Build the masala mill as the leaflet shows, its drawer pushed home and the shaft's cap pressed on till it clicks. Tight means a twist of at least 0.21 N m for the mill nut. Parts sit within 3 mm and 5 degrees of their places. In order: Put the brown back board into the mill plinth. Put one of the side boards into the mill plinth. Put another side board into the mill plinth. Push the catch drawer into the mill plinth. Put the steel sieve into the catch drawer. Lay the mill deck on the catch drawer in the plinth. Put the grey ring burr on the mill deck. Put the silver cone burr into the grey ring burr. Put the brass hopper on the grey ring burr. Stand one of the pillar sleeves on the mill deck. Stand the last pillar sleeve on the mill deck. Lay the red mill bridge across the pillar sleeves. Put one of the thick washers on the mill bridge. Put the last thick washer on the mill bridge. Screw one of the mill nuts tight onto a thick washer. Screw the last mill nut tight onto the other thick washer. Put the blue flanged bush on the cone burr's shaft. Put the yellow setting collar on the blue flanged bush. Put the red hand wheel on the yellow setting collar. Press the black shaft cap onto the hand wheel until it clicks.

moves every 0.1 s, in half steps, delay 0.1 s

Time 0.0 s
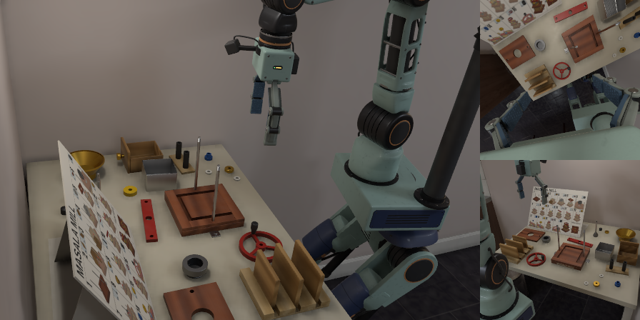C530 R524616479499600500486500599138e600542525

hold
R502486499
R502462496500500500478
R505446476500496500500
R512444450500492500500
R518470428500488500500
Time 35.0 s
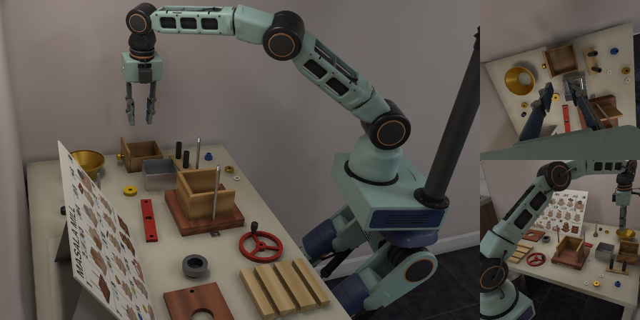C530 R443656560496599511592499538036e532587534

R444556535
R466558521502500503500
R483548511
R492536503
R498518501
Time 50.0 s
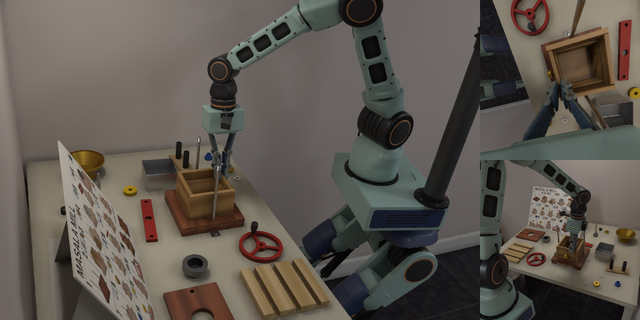C530 R507674525506599489407501463007e571553514

R499500498
hold
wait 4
R499502498500500500523
hold
hold
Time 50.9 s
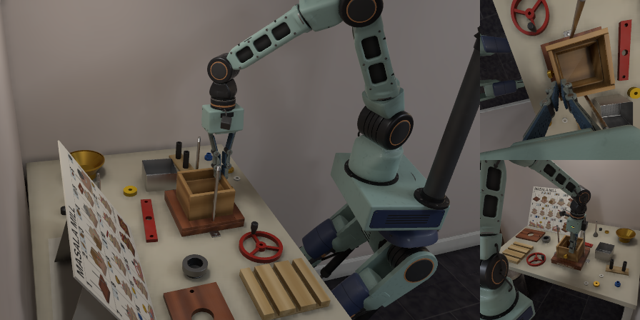C530 R507674525506599489407501463007e571553514

hold
hold
hold
hold
hold
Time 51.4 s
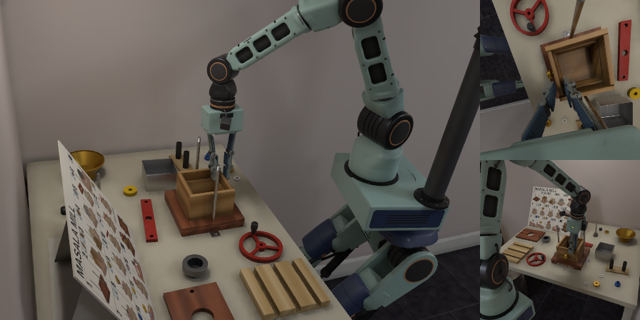C530 R506674524506599489407501463030e571553514

hold
hold
R501478502
R501454502
R500430500
R498418501500502500500
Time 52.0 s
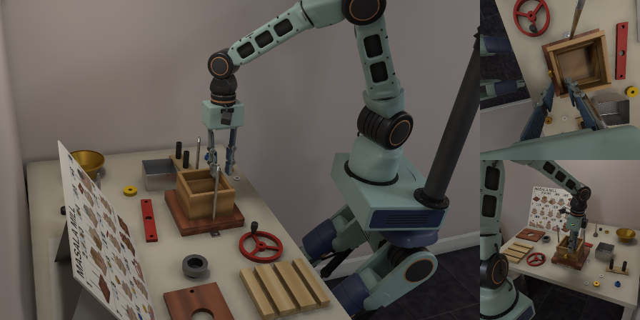C530 R507667525506599489407501463030e576550516

R494412509502508499500
R489416518502516499495
R477432535503532498500
R466450551506550495500e478508491
R454476558508564494500e457520480
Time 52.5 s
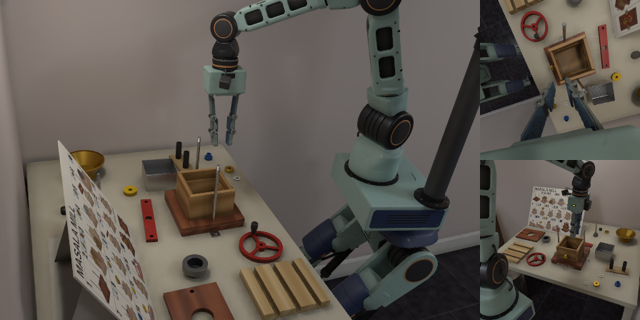C530 R503646531504599490402502481025e580548519

R445502557509570496500e441530479
R442526552508572497500e433538478
R439542542507570500500e429542476
R433550531507570500500
R428554525508574501500
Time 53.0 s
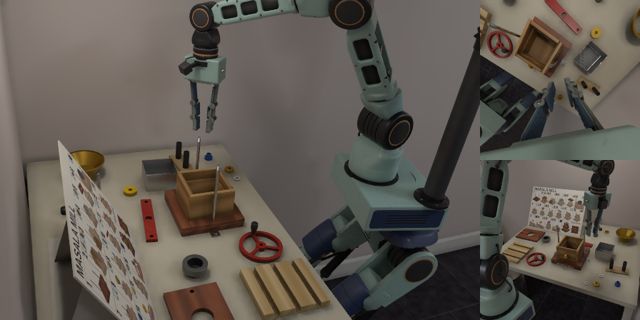C530 R488650544503600494411505545025e561558513

R423556514508574501500
R418556505507574502500
R425554497505566504500e439570479
R437550493505554504500
R456550491504536502500
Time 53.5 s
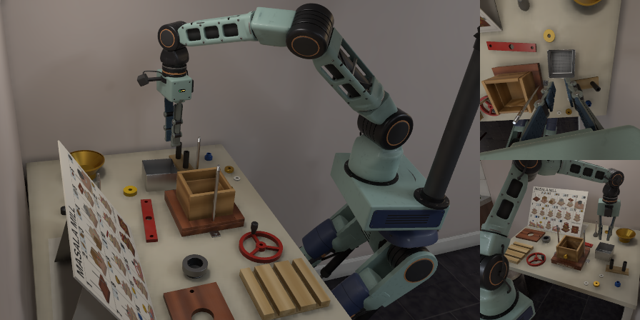C530 R468665547501600499457501590025e543577509

R472552493502520503500
R488542497501508504500
R498530497500502503500
R502516499
hold
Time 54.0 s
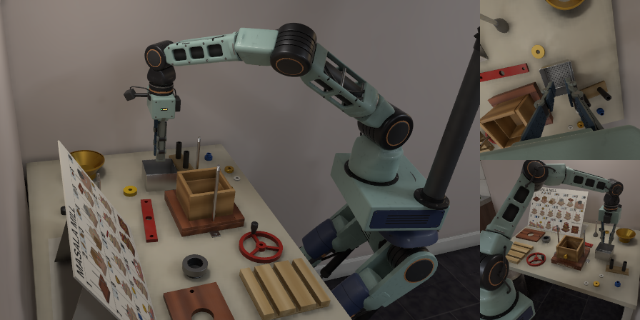C530 R463676546499600500470500595025e539582508

hold
hold
hold
R500522500
R502546499
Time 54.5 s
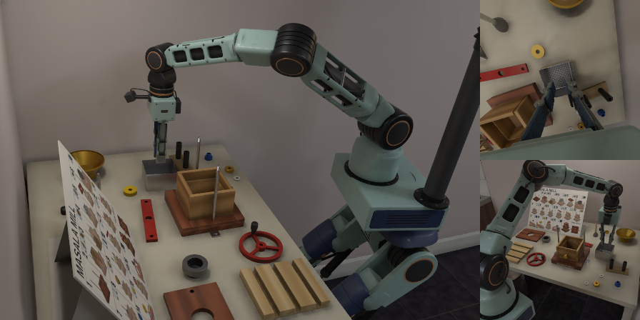C530 R463677546499600500470500595025e539583508

R502562499
R500560497e486528491
R500550500
R500534500500500500540
R500516500
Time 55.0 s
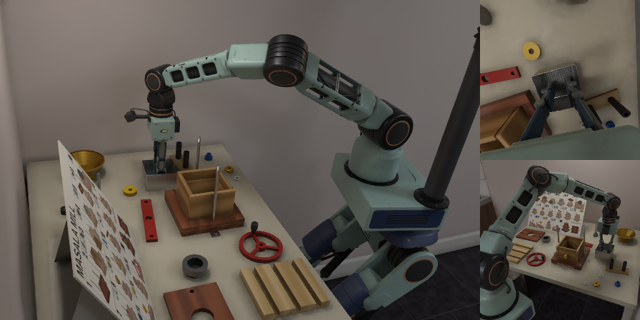C530 R463691545500600500470500595025e535589507

hold
hold
hold
hold
hold
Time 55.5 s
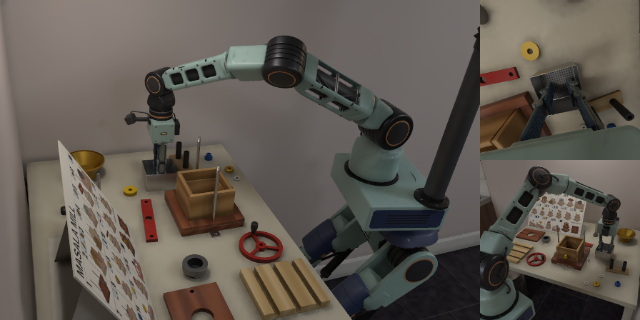C530 R463692545499600500470500595039e535589507

hold
hold
hold
hold
hold
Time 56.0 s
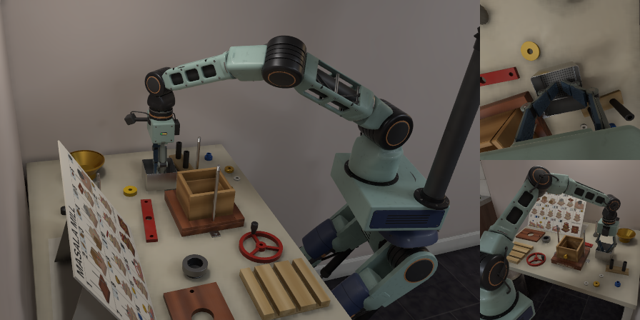C530 R463692545499600500470500595055e535589507

R500476500500500500497
R502450496500500500509
R502422483
R504406472
R506402462500498500500e534460482
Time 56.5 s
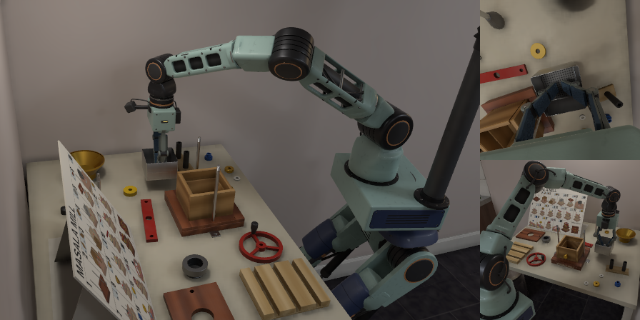C530 R463677542499600500470500595055e540582506

R512408456e536464478
R518414444
R525414438500498500500
R533414437500496500500
R539420442500496497500
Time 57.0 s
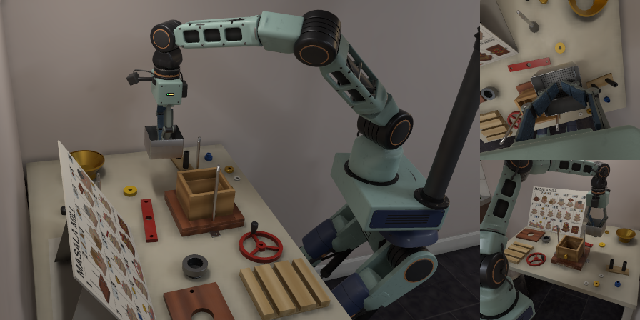C530 R469653527498600500468499595055e553570500

R545432450500496497500e552464483
R551450458e555466483
R566470462499496498500e566460487
R577490466e575458493
R579514475500496500500e572462498
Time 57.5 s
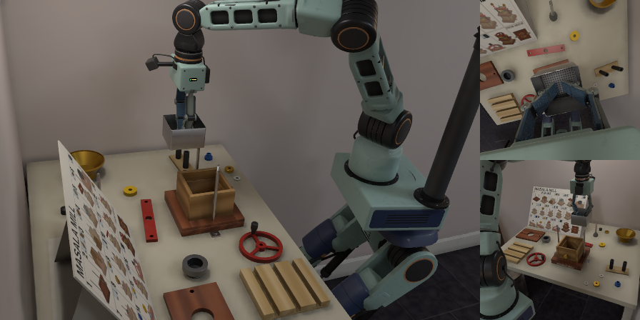C530 R485641515499600500465500594055e571559496

R572536485
R551558494500498497500
R526574498
R509578498
R503566500
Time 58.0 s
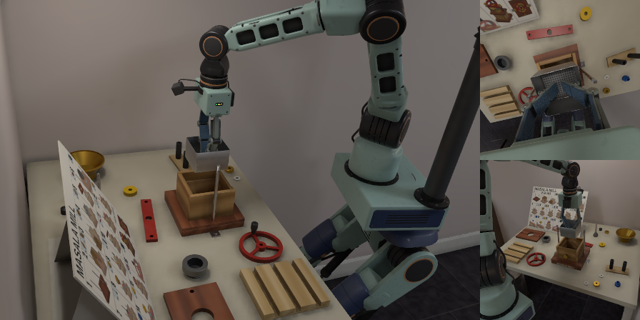C530 R496657513499600500463500593055e577556495

R503548500e483516485
R500532500
R500516500
hold
hold
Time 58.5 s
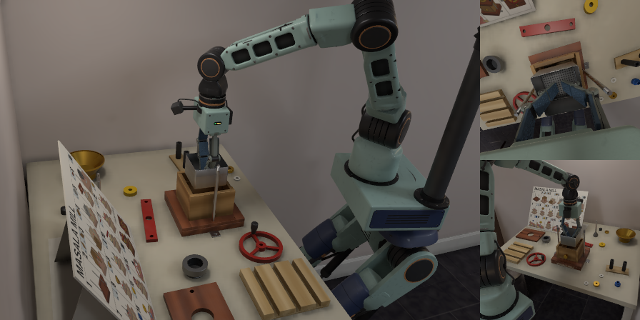C530 R497665513499600500463500593055e574559492

hold
hold
R500512500
R502526499
R502534499
R500534500
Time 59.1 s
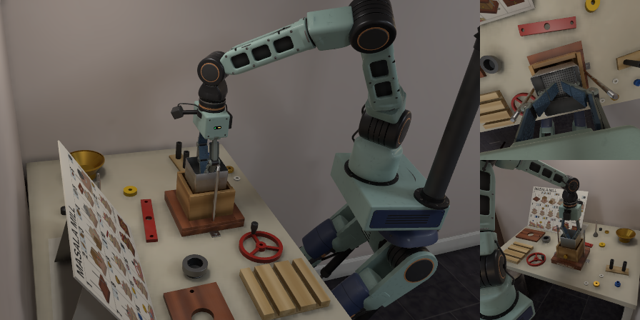C530 R497670512500600500463500593055e573560492

R500536500
R500538500
R500542500
R500544500e483518488
R500536500e486516488
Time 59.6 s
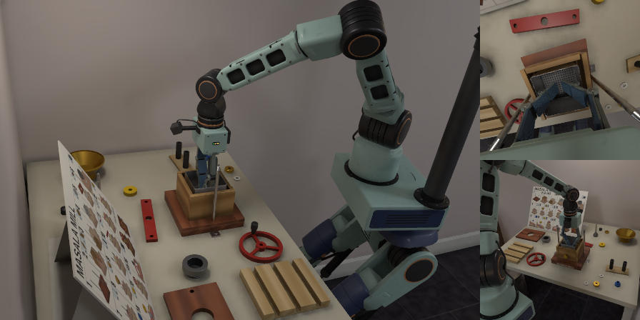C530 R497681513500600500463500593055e568564490

R500526500e490510493
hold
R500504500
R500500500
hold
R500500500500500500490
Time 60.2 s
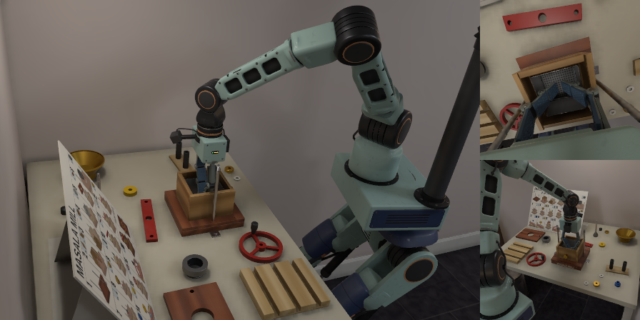C530 R496684513499600500463500593055e566566489

R500500500500500500490
R500500500500500500490
R500502500500500500490
R500502500500500500490
R500502500500500500490
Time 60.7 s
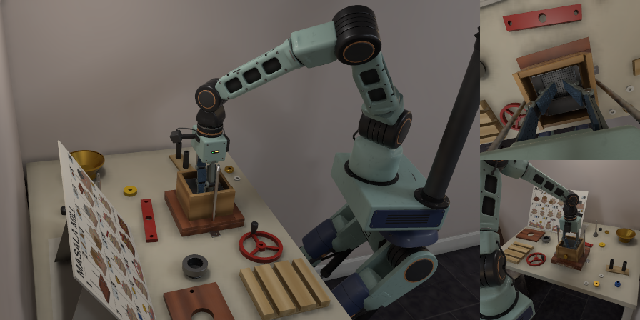C530 R497684513499600500463500593042e566566489

R500500500500500500482
hold
hold
hold
hold
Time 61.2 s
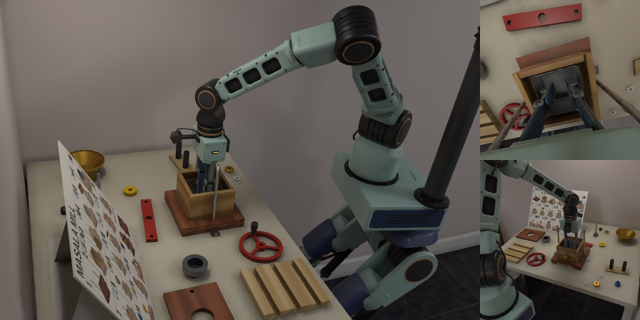C530 R497684513499600500463500593028e566566489

hold
R500476500
R500450500
R500426500
R500414500e537472515
R500406500e537472515
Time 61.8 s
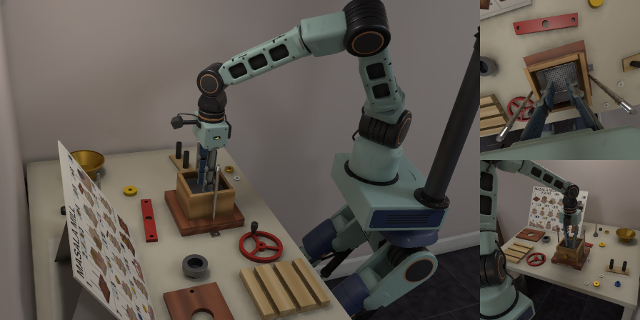C530 R496670513499600500463500593028e573560492

R499402498e535474519
R499402498e531476521
R501406494500496500540e527478519
R502416473500486500540
R504436449500474497540
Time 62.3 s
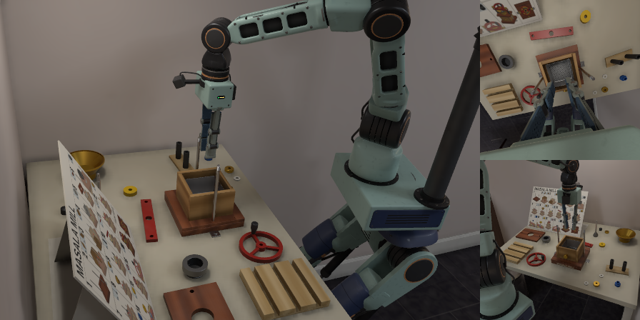C530 R497644510498600499459500591034e582553497

R504472426500464497540
R505504408500456500540
R508534396500450500540e503514470
R508550388500446500540e497522460
R507556384500444500540e491526459
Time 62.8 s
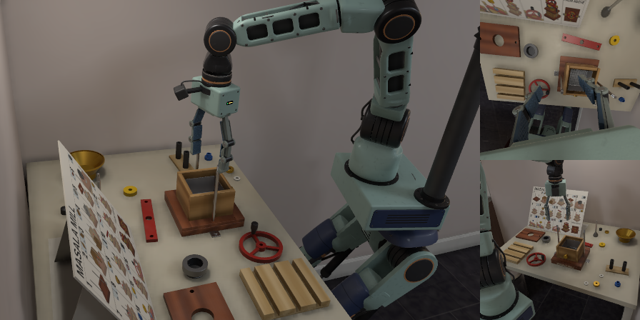C530 R498646485499600500425499566102e583555491

R507556384500444500534e490528460
R508554386498444501500e488532458
R509556383498444501500e487536457
R510556384497444500500e483538455
R508556386497444500500
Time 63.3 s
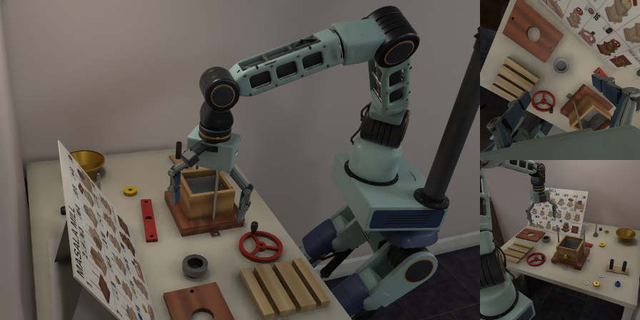C530 R499662453500600500402500519136e579565479

R507556384498444501500
R507554387498446501500
R505552398498450501500
R504550414498458501500
R502552440498472501500e488546471
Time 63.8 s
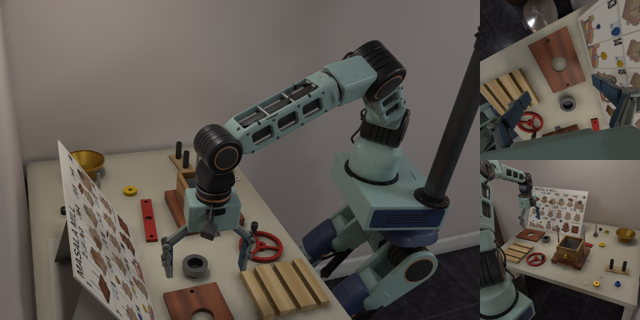C530 R501676424500600501404500471136e572580468

R500552464497482500500e494538479
R501544484e496522488
R499532496e498510497
R498516501498500501500
hold
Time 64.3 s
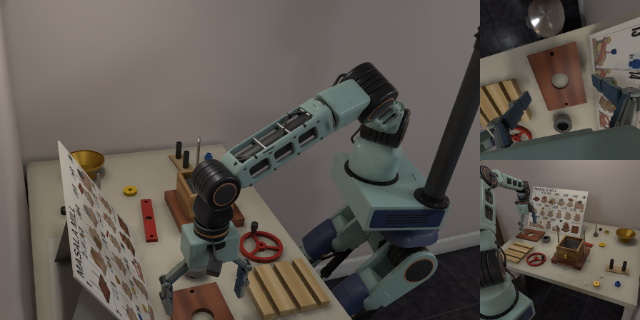C530 R501687420500600500407500463136e571587464

hold
hold
hold
R501516502
R501532502
R498542501
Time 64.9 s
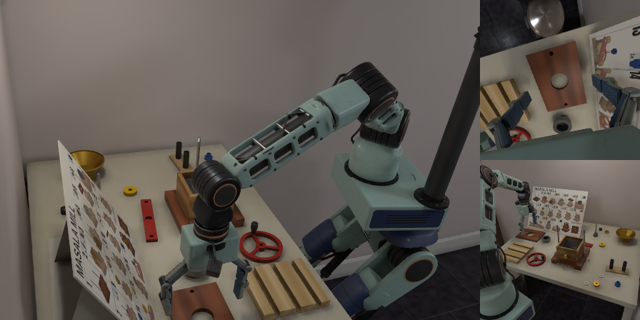C530 R501689420499600500407499463136e570587464

R498542501
R501534502
R500522500
R500510500
hold
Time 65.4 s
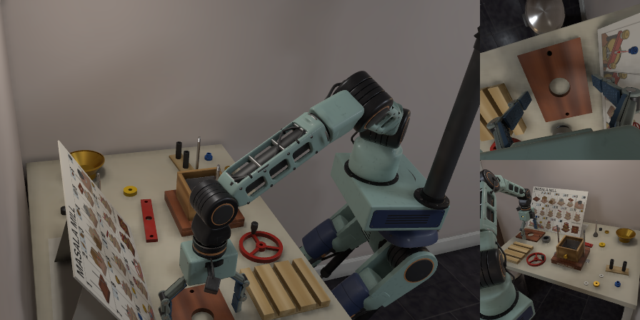C530 R501697420499600500407499463136e569591463

hold
R500500500500500500472
hold
hold
hold
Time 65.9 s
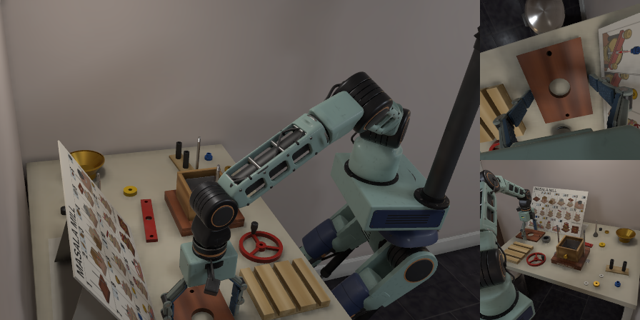C530 R501697420499600500407499463120e569591463

hold
hold
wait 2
R498478501
R499454506
R499432526
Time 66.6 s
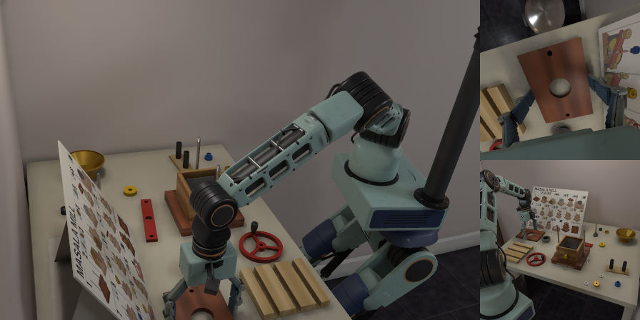C530 R501695420499600500407499463119e569588464

R498422550e519442528
R495414569e522434539
R495410582
R494408588
R494408588
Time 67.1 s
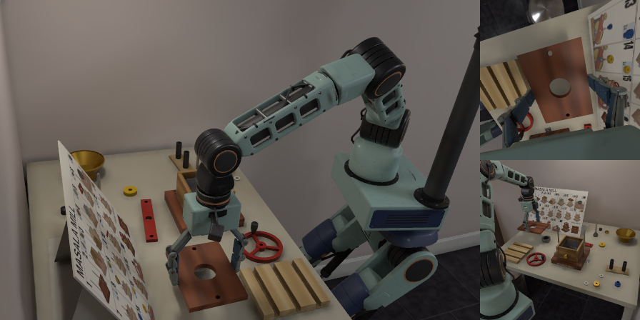C530 R500673437499600499407499463119e575570476

R494408588
R494412588e520452553
R494422585e519460548
R495432582e516466548
R493448593e512468549
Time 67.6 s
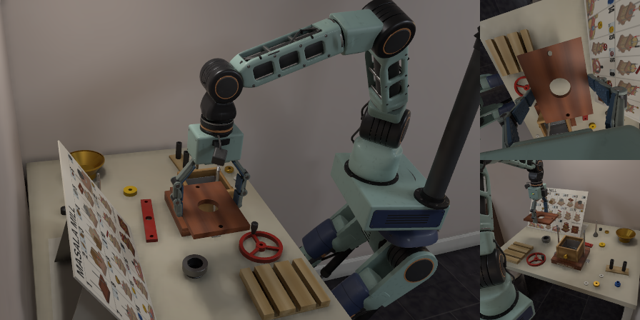C530 R499650460499600499407499463119e580557491

R493458609e512470552
R491460617
R491460617
R492462614
R495470605
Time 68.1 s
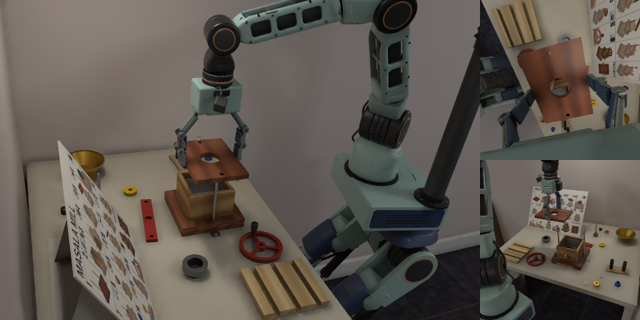C530 R498638490499600499407499463119e583549506

R494492595
R493516580e495498514
R495540559
R498550534
R498544514501502502500
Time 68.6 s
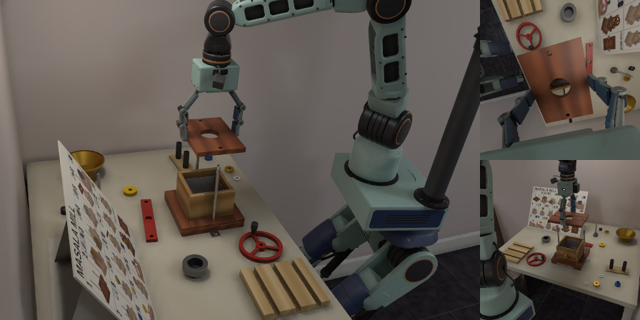C530 R497642512500600500407500463119e581549510

R500530503
R502514499
hold
R500498500
hold
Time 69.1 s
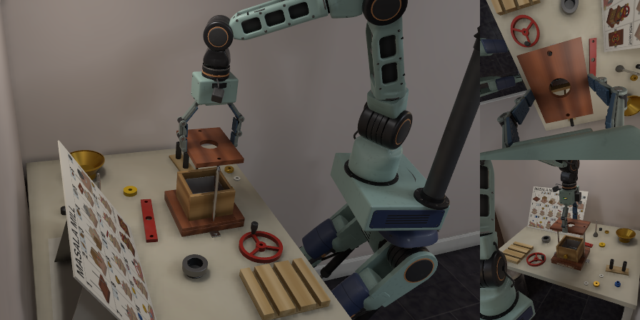C530 R497647513499600500407499463119e581549509

hold
R500502500
R500506500
R500508500
R500508500
R500508500
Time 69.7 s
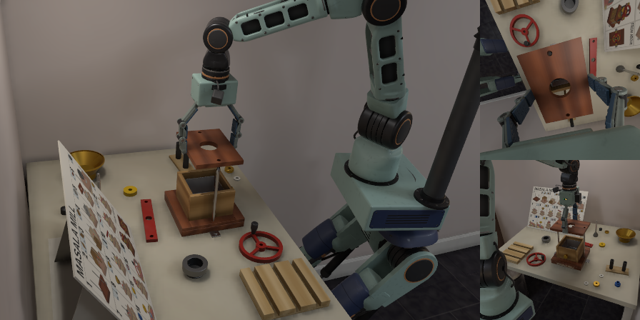C530 R497649513499600500407499463119e580550509

R500508500
R500508500
R500508500
hold
R500502500
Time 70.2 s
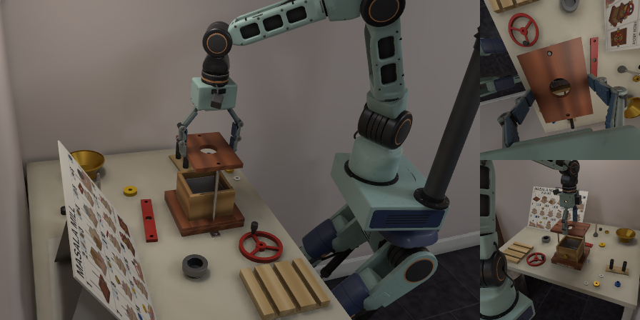C530 R497651513499600500407499463119e579550509

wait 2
R500498500
R500508500
R500528500
R500546500
R500556500
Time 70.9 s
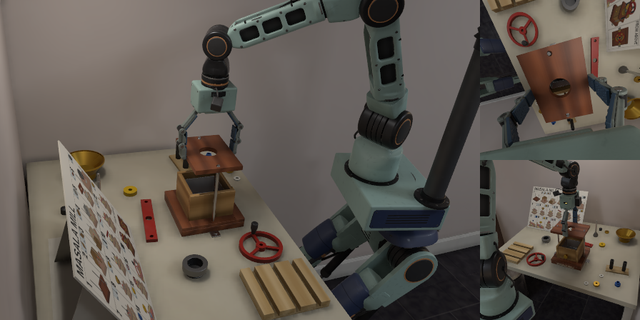C530 R497655513499600499407499464120e578551508

R500566500e476518475
R500562500
R500550500
R500538500
R500522500
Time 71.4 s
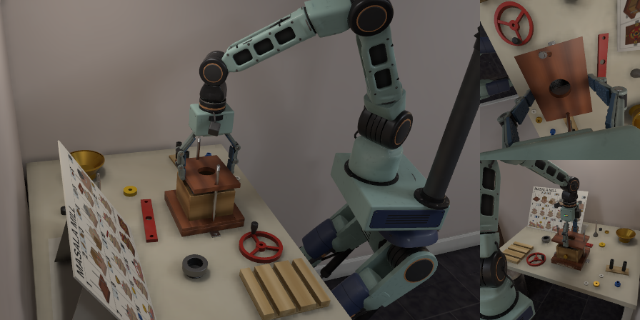C530 R497670513499600500407499463119e572555504

hold
hold
hold
R500500500500500500500
hold
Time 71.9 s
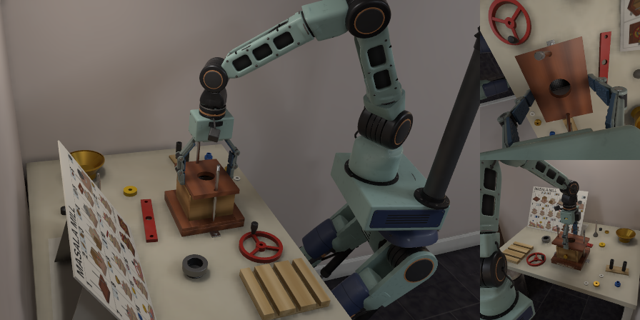C530 R497672513498600501407499464119e572555503

hold
hold
R500500500500500500500
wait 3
R500498500500500500512
R500500500
hold
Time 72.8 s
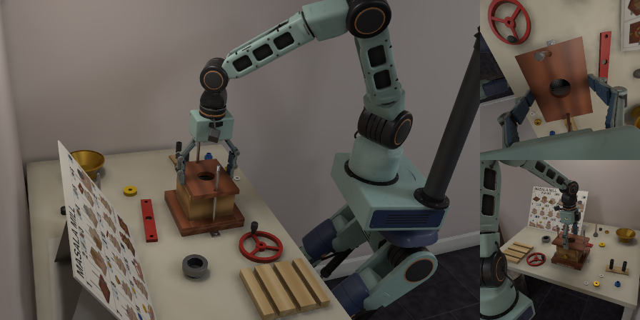C530 R497671513498600502407499463125e572555503

hold
hold
hold
R500478500497498500500
R500454497
R507434487499500498500
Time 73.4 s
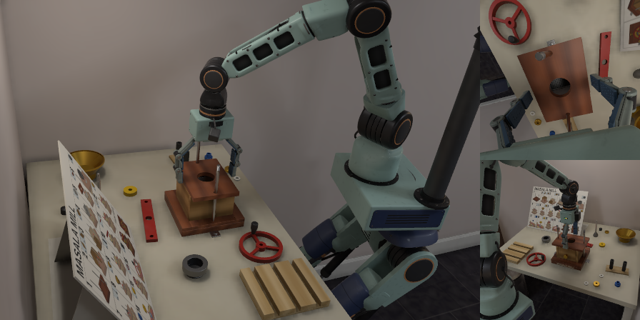C530 R497668513498600500407499463131e574553505

R517428472500500497460
R526444452500500500460
R532472430500500500460
R533506412502498499460e523500475
R526528399502498499467e511510459
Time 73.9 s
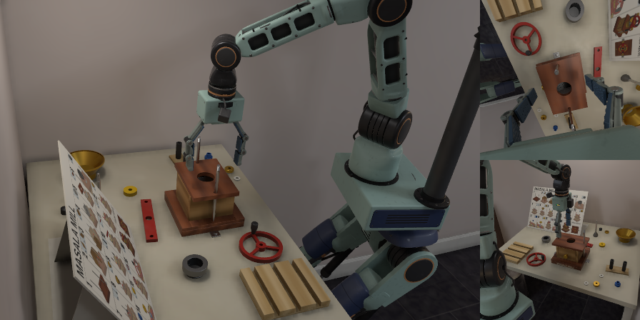C530 R503655500499600500407499463100e584549505

R517536394500498500500e498520451
R503536392e487526447
R486536395497498500500e475536441
R471538393497498500500
R463538402
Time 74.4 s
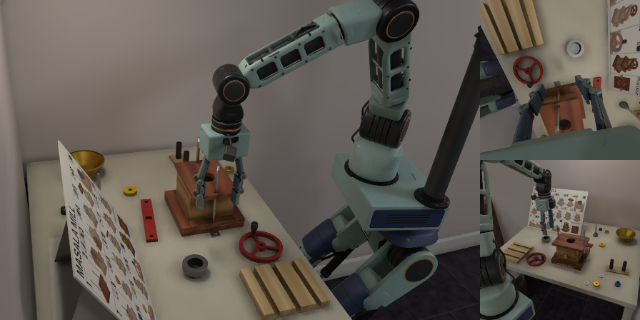C530 R503665471499600500408499461074e579558489

R461540419
R467548447498498501500
R479554469
R489546486
R496532498
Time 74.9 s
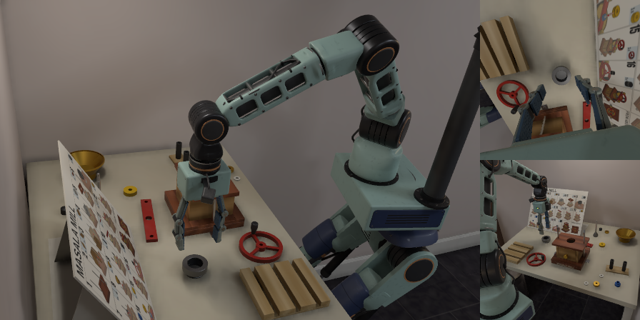C530 R495677455500600501408500460074e570570480

R500516503
hold
hold
hold
hold
R500516500e498510491
